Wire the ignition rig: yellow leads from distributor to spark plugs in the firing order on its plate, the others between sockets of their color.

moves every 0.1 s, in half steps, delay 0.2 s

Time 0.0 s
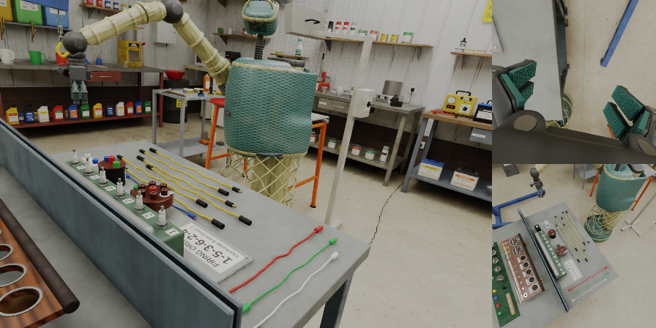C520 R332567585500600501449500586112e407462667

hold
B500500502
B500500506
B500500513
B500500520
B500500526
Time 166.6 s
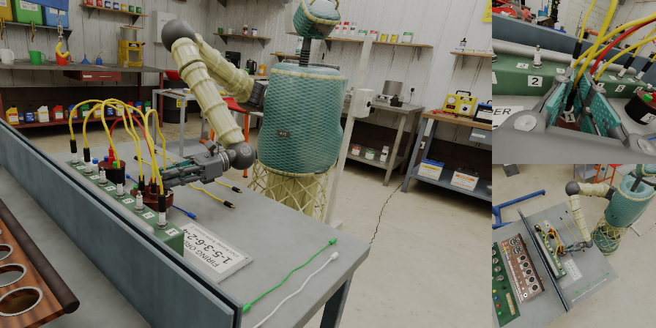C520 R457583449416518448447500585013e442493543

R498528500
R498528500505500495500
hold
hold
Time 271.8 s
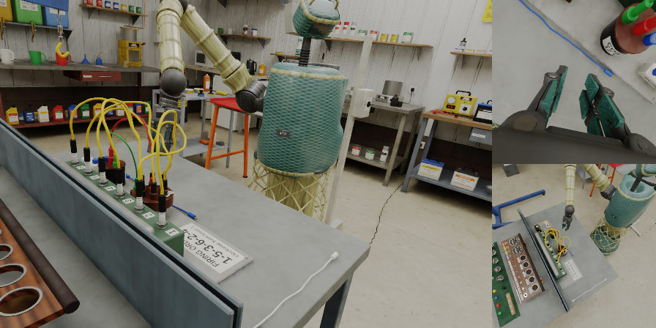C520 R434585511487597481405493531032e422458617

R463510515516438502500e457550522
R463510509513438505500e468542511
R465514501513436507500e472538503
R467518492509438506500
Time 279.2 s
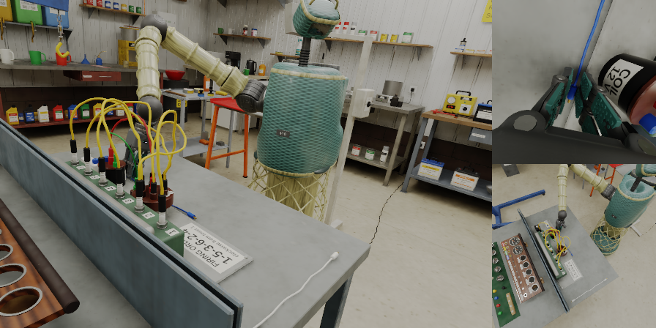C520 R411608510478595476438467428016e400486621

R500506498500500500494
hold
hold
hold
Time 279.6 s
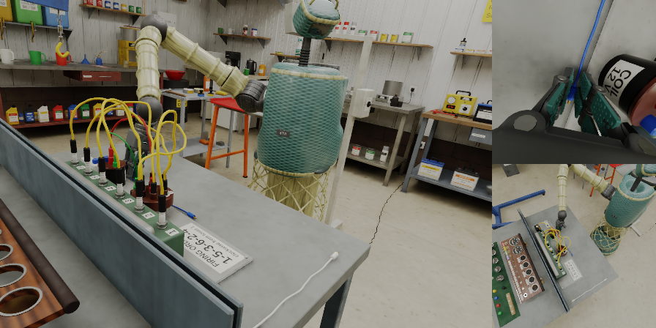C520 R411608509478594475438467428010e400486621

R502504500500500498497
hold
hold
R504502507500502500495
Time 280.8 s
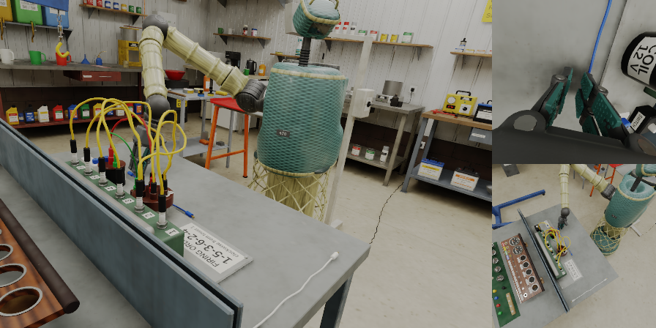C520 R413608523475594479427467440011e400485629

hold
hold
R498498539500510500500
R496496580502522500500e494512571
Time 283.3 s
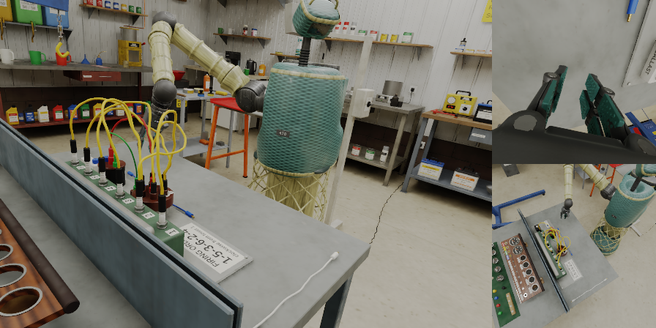C520 R411595551468594504415473455033e405477648

R498484435549474517500e560464330
R498490435546472520500e566478337
R497498437542474523500e566492348
R497504439537476524500e564506362
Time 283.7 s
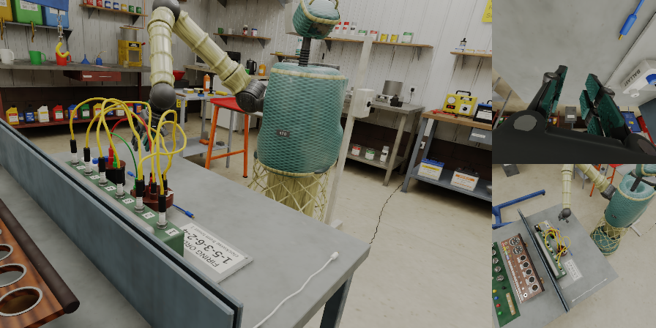C520 R410591538456584532426486434033e416466611

R496518441528480520500
R497530446521484514500
R497536454514488510500
R499536463506492508500e515532442
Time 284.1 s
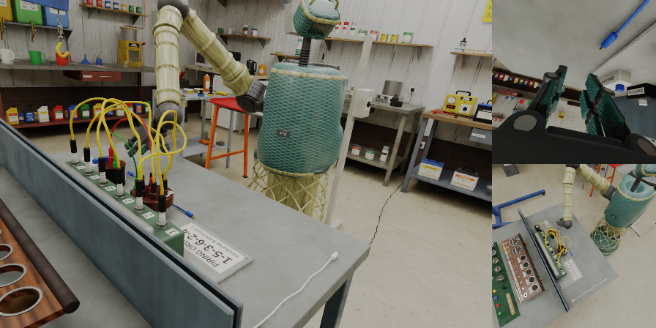C520 R410592524437564544441497419033e429467580

R500526475
R500516485500498502500
R500508494
hold
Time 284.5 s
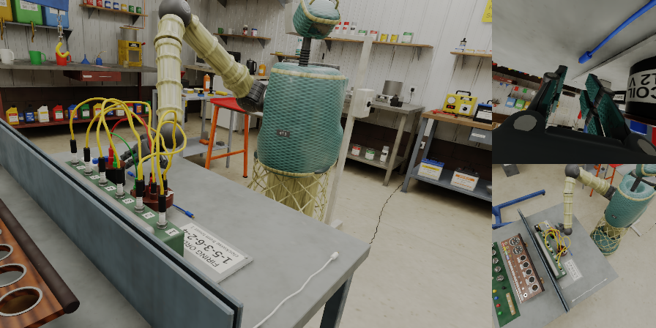C520 R409599516431558544446500416033e434473566

hold
hold
R500506500500500500496
R500516500502500500490
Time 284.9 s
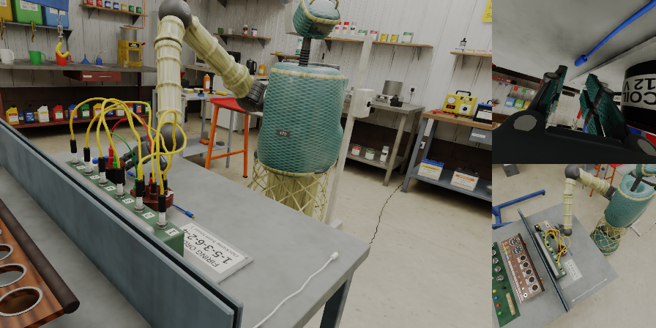C520 R409601515431557544446500416033e434474565

R500522500
R500524500
R500520500
R500514500e493512496
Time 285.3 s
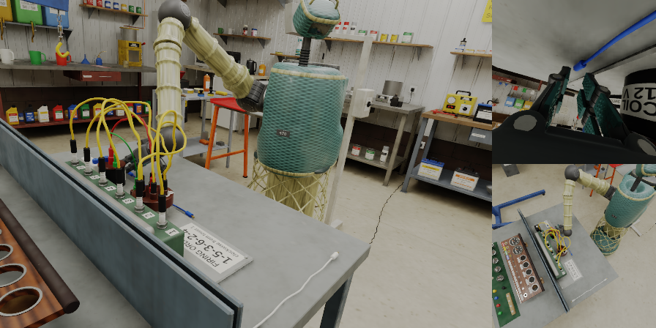C520 R409603515431557544446500416023e434476563

R502506500
R502506500499500498477
hold
hold
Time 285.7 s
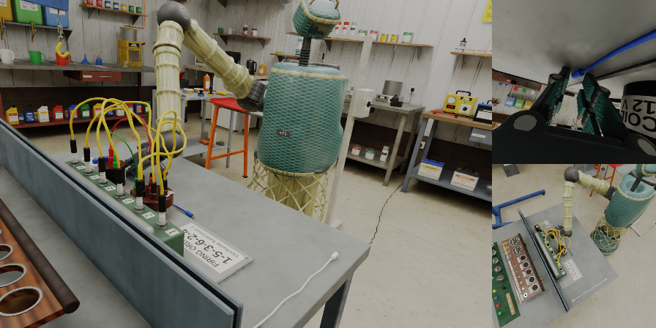C520 R409606515430557544446500416023e433478562

hold
hold
hold
R500494500
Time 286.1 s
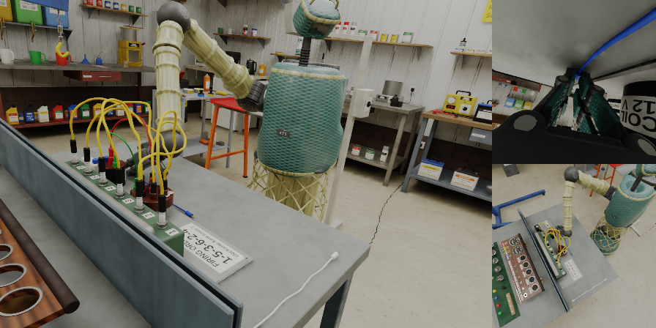C520 R409606515431557544446500416010e433478562

R500480500
R500460500
R502452500e505474522
R502468500e500486515
hold
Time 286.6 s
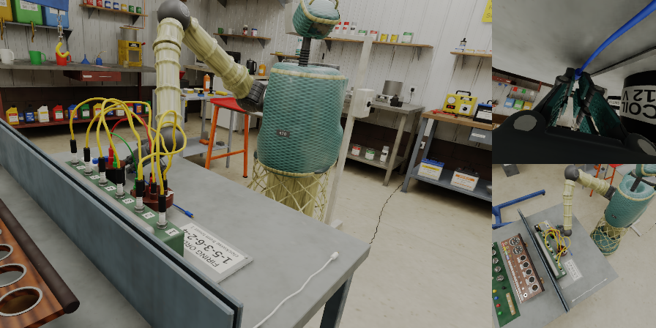C520 R409602515431558544446500416010e434475564

hold
hold
hold
R502488507500506500500
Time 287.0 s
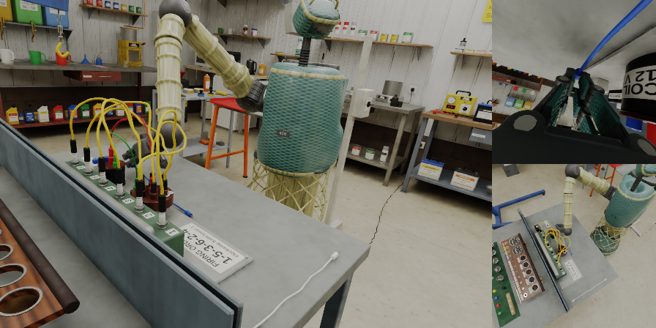C520 R409598515431558544446500416010e434473566

R504476516498514500500
R509466531499524498500
R514464549497532495500e483484541
R519478573497540495500e471488550
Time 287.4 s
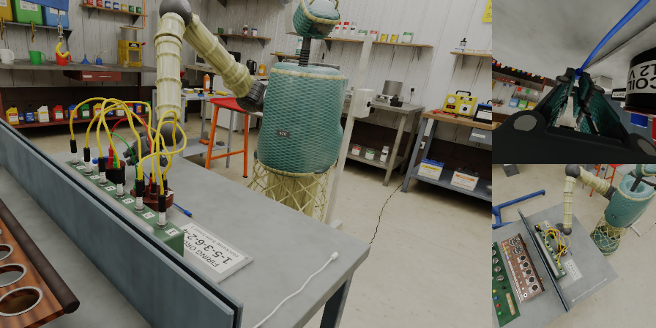C520 R409596517433558547442500418010e434471568

R521494594497546495500e465492555
R526508610495548495500e461494562
R528516617495548497500e458496574
R523512619493548496500e455496588
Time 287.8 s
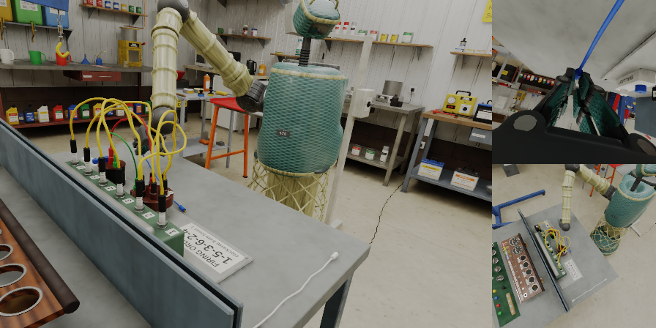C520 R413591532451561562422500438010e429468578

R515504619493550496500e454494606
R505490617491548496500e458490625
R497480609489544495500e464488641
R490470578480540497500e471490645
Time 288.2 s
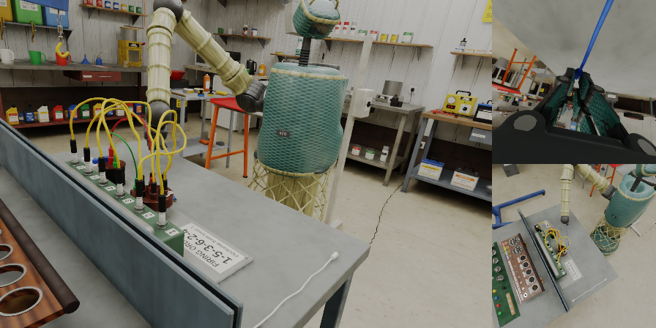C520 R418593557476566571405499469010e420467598

R486466540472532497500e480496642
R479466486459522498500e487504625
R475466438449512499500e486516604
R471464404440506501500e482526588
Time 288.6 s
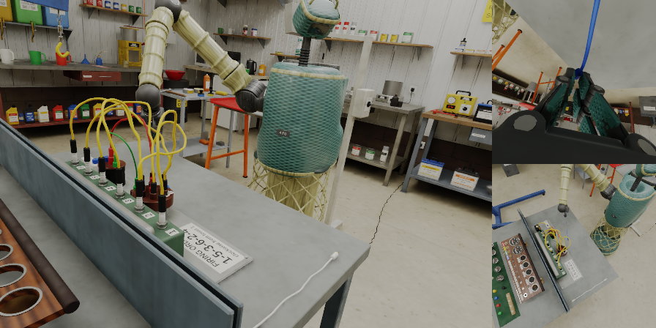C520 R416588574498577563400500497010e414465629

R469464389435504502500e478534577
R468462382433504504500e476542570
R469464381431502503500e472550563
R469464379431502503500e470554552
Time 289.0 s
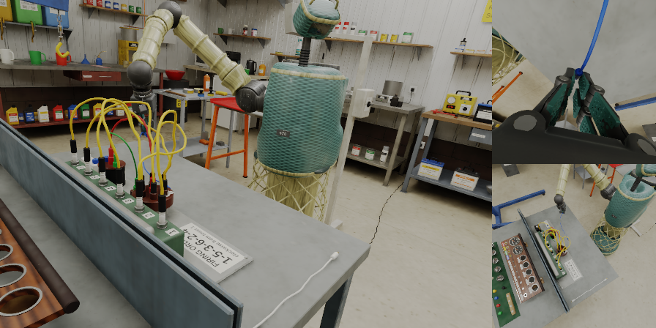C520 R410580556501597526400500504010e410470648

R470466383435502504500e472554538
R474476390441502506500e475548518
R479488398450502504500e478538498
R486504408462502503500e482524475
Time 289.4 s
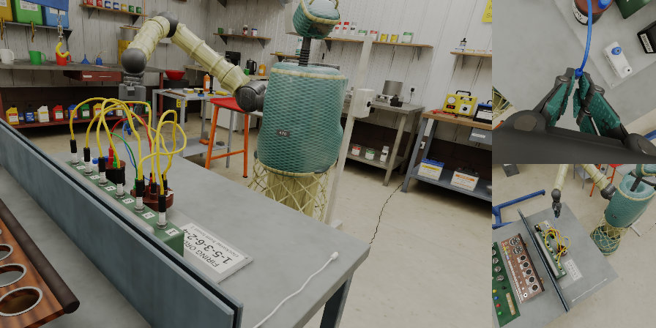C520 R403573531499598478400500506010e405480658

R492516417472500503500e488512460
R496520429479500503500e491504456
R499520440483500502500e494502459
R500516459487500501500
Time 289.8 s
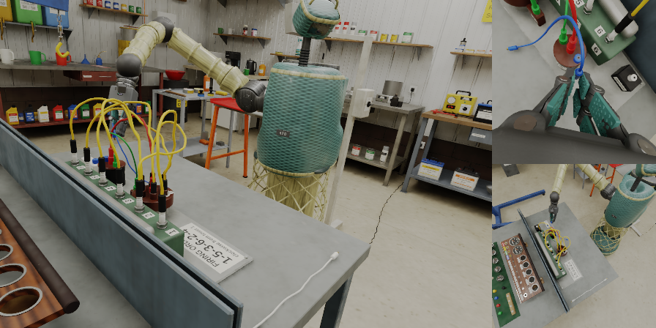C520 R399573510497587451400500507010e401485653

R501510473492500500500
R501504488496500501500
hold
hold
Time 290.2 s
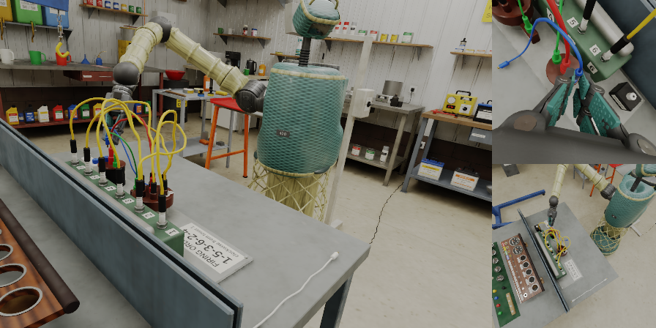C520 R398576501496582443400500507010e400485646

hold
R500512500
R500524502
R502526500
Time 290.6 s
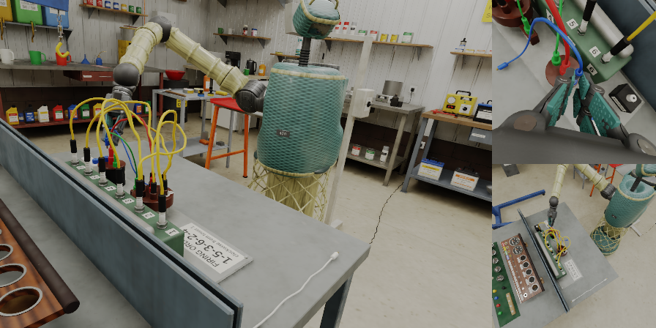C520 R398576500496582443400500507010e400485645

R502522500
R502522500e496506493
R502520500e496508493
R500512500
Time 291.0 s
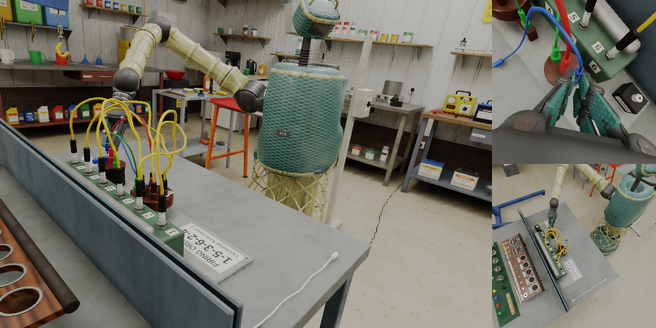C520 R398581500496582443400500507010e400485644

hold
hold
R500510500
R500516500504500499500
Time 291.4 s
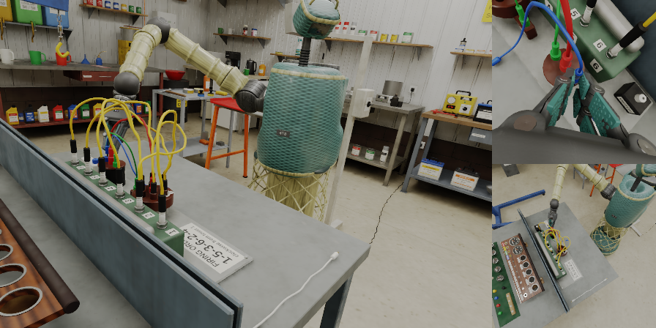C520 R398584500496581442400500507010e399486643

R500520500
R500526502506500500500
R500530500
R500532500511500499500
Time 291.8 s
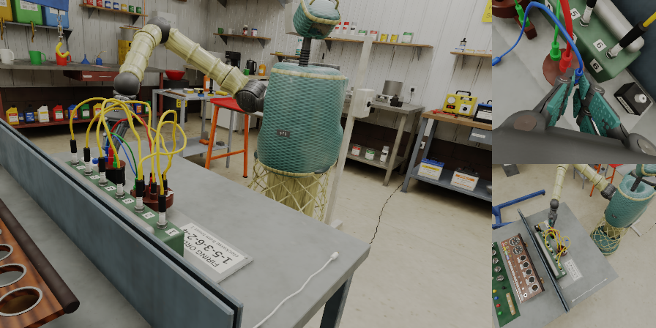C520 R398584500495581442400500507010e399486643

R500534498
R502524499509500498500
R504522501
R502528500
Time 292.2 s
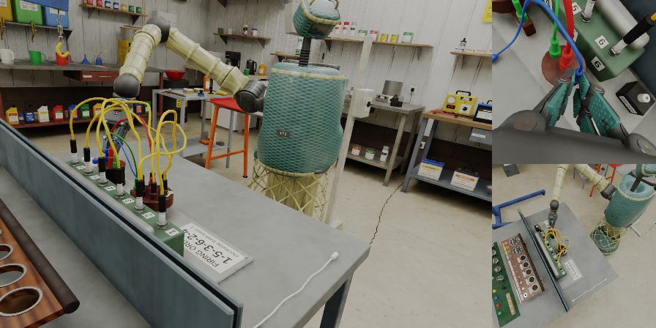C520 R398586500495582443400500507010e399486642

hold
R502530500
hold
hold
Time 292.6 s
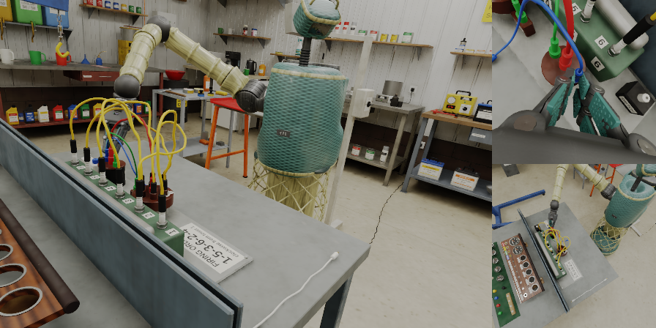C520 R398586500495582443400499508010e399486641

R502512500
R502498499
R502496499
hold
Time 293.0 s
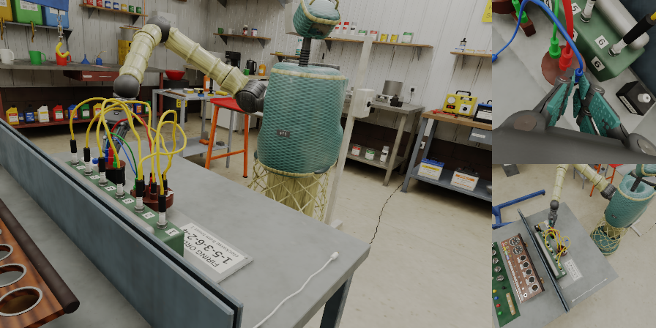C520 R398586500496583444400500508010e399486641

hold
R502498500500500500510
R502498500500500500508
hold
